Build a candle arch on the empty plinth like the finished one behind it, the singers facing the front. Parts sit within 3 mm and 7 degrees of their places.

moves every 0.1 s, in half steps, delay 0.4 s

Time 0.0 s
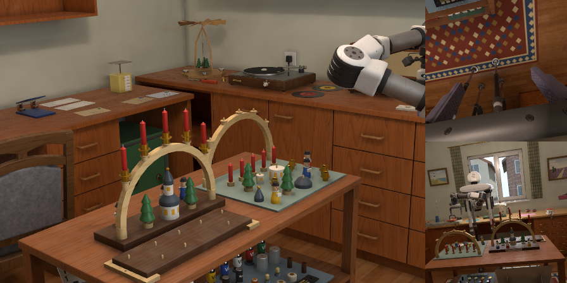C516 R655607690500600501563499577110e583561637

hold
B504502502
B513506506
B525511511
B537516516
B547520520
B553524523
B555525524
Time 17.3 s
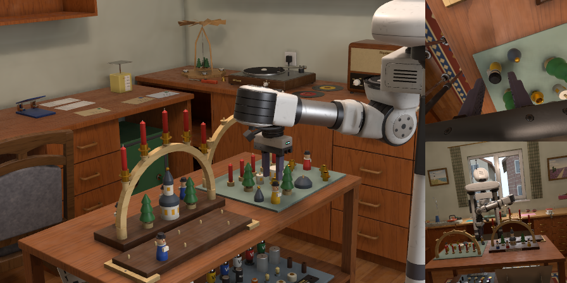C516 R540652677500600500431500572039e521575592

R504512498
R508524499
R506532499
R503534501
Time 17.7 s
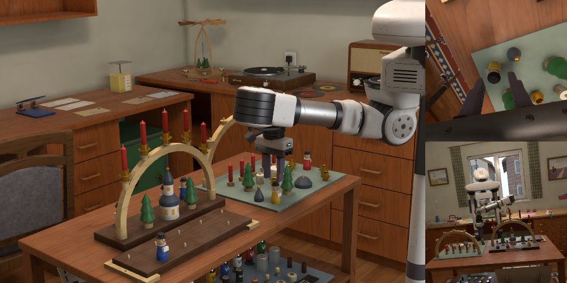C516 R540652678500600500431500572039e521576592

R502530499
R500522500
R500512500
hold
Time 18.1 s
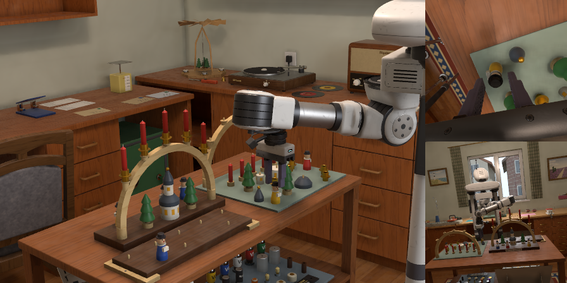C516 R541659678500600500431500572039e520579593

hold
R500500500500500500461
hold
hold
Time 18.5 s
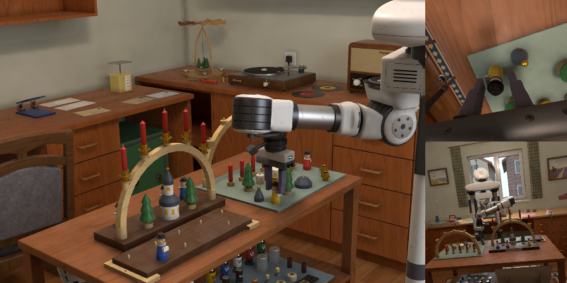C516 R541662678500600500431500572039e519580594

hold
hold
hold
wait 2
R499486498
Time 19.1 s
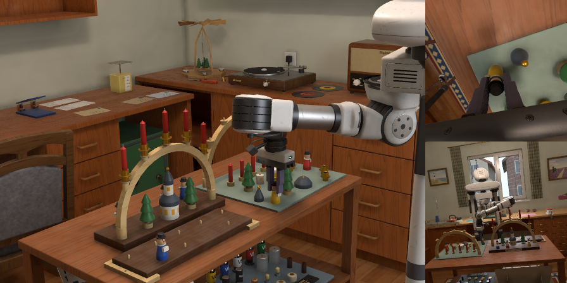C516 R541662678500600500431500572023e519580594

R495472494
R482462473500498500500
R465456452500496500500
R452458436500496500500e536484418
R443464427499496498500
R441474421499494498500
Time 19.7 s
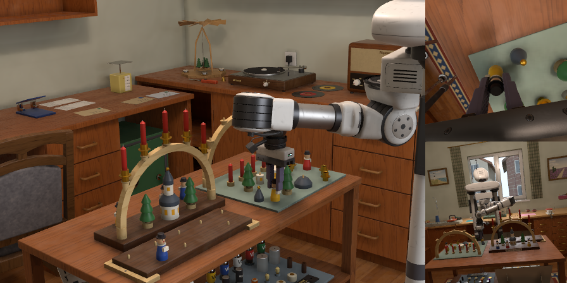C516 R540658676500600500431500572023e521577590

R440480419500494500500
R440484419500496500500
R440488419500496500500
R440494419498496501500
